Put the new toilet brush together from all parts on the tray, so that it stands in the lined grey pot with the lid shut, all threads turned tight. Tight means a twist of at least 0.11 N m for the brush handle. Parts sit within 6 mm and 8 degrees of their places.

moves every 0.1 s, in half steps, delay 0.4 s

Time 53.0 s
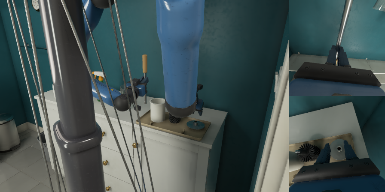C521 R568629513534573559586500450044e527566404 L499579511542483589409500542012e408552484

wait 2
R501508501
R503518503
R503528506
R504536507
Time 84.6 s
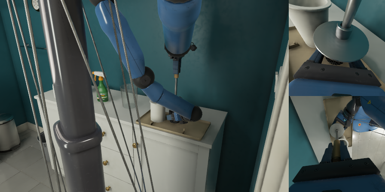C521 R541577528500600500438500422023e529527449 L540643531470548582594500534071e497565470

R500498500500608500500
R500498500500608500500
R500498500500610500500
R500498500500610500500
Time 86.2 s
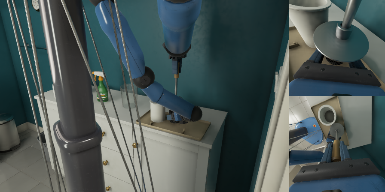C521 R541577528500600500568500573023e529527450 L540643531470548582594500534071e497565470

hold
hold
hold
hold
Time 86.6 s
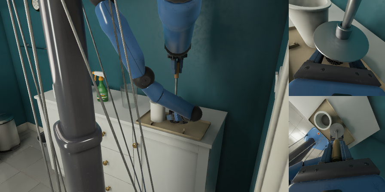C521 R541577528500600500586500552034e529526450 L540643531470548582594500534071e497565470

R499500499500480500500
R499500499500454500500
R500498500500426500500
R500498500500404500500
R500500500500394500500
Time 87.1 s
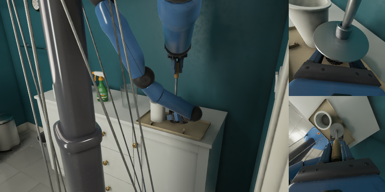C521 R541577528500600500584500554031e529526450 L540643531470548582594500535071e497565470

R500500500500390500500
R500500500500392500500
R500500500500392500500
R500500500500390500500
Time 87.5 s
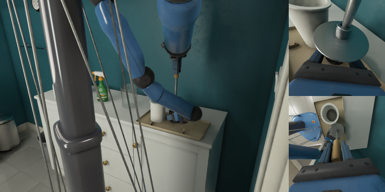C521 R541576528500600500538500593031e529527450 L540643531470548582594500535071e497565470

R500500500500390500500
R500500500500392500500
R499498499500392500500
R499498499500392500500
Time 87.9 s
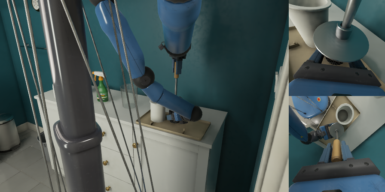C521 R541577528500600500457500590031e529527450 L540643531470548582594500535071e497565470

R500500500500390500500
R500500500500390500500
R500500500500392500500
R500500500500392500500
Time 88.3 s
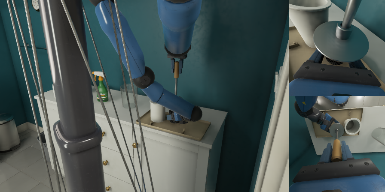C521 R541576528500600500404500529031e529527449 L540643531470548582594500535071e497565470

R500498500500390500500
R500498500501390499500
R500500500501392499500
R500500500500392500500
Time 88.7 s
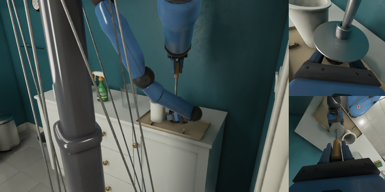C521 R541577528500600500415500448031e529527449 L540643531470548582594500535071e497565470

R500500500500392500500
R500500500500390500500
R500500500500394500482
R500498500500416500500
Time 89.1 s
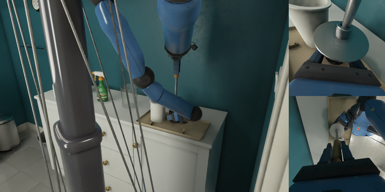C521 R541577528500600500481500402031e529527449 L540643531470548582594500535071e497565470

R500498500500448500500
R500500500500492500500
R499500499500534500500
R499500499500572500500
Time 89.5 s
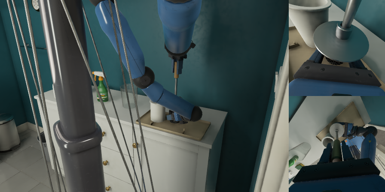C521 R541577528500600500558500418031e529526450 L540643531470548582594500535071e497565470

R500500500500598500500
R500500500500606500500
R500500500500608500500
R500500500500610500500
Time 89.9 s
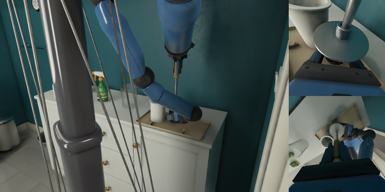C521 R541576528500600500553500415024e529526450 L540643531470548582594500535071e497565470

R500500500500610500500
R500500500500608500500
R500500500500608500500
R500500500500610500500
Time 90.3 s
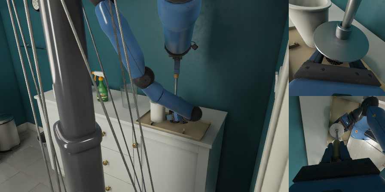C521 R541577528500600500475500403023e529527450 L540643531470548582594500534071e497565470

R500500500500608500500
R500500500500608500500
R500498500500610500500
R500498500499610501500
